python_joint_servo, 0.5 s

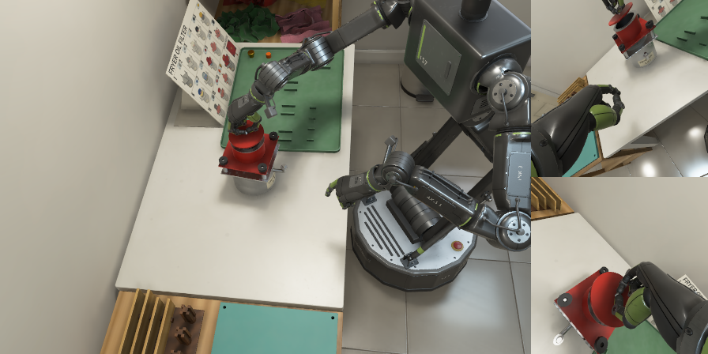R joints 58 15 -39 84 17 -99 50, 618 -143 990, -1 0 -100, 95 -32 -1, 0, tips 18 36 106, 20 53 108, 7 45 63, -10 42 56, -22 42 51. L joints 36 50 -37 123 55 -76 17, 439 174 943, -1 0 -100, -82 57 0, 0, tips 33 -78 95, 29 -109 122, 5 -40 64, -10 -38 58, -22 -37 55. Torso joints 446. Base. Camera 823 773 2087, -15 -55 -82, -92 38 -9
right.servo_j([1.007, 0.264, -0.689, 1.459, 0.290, -1.722, 0.865])
right.gripper.move(0.000)
right.move_thumb(0.018, 0.036, 0.106)
right.move_index(0.020, 0.053, 0.108)
right.move_middle(0.007, 0.045, 0.063)
right.move_ring(-0.010, 0.042, 0.056)
right.move_little(-0.022, 0.042, 0.051)
left.servo_j([0.633, 0.869, -0.652, 2.145, 0.955, -1.328, 0.302])
left.gripper.move(0.000)
left.move_thumb(0.033, -0.078, 0.095)
left.move_index(0.029, -0.109, 0.122)
left.move_middle(0.005, -0.040, 0.064)
left.move_ring(-0.010, -0.038, 0.058)
left.move_little(-0.022, -0.037, 0.055)
torso.move(0.446)
base.move(0.000, 0.000, 0.000)

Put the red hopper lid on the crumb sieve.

right.servo_j([0.998, 0.267, -0.689, 1.461, 0.287, -1.713, 0.868])
right.move_thumb(0.019, 0.043, 0.103)
right.move_index(0.021, 0.045, 0.102)
right.move_little(-0.021, 0.041, 0.051)
left.move_index(0.029, -0.109, 0.121)
left.move_little(-0.022, -0.038, 0.055)
